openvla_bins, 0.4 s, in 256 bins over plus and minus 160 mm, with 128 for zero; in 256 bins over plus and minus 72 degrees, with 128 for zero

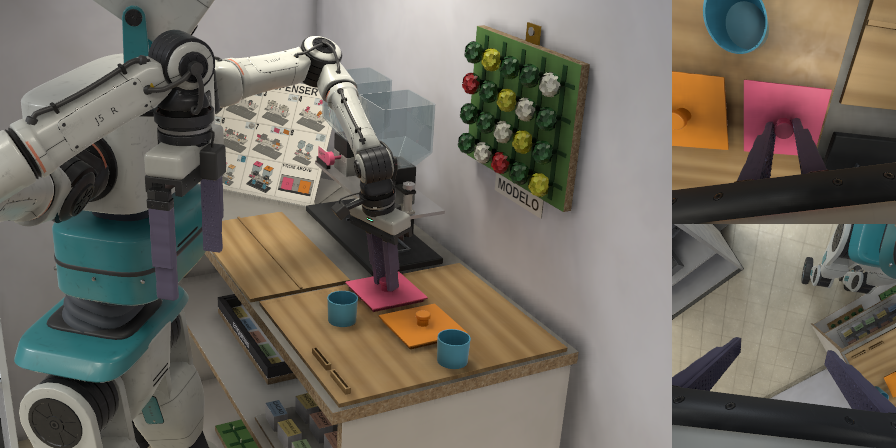R -181 50 1186, -2 91 40, 27 -38 88, 128. L 100 112 1899, 11 86 50, -64 -32 70, 27. Base. Camera 908, 2 -92 -40

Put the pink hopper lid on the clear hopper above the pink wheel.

128 128 128 128 128 128 255 129 118 125 128 128 128 0 128 128 128
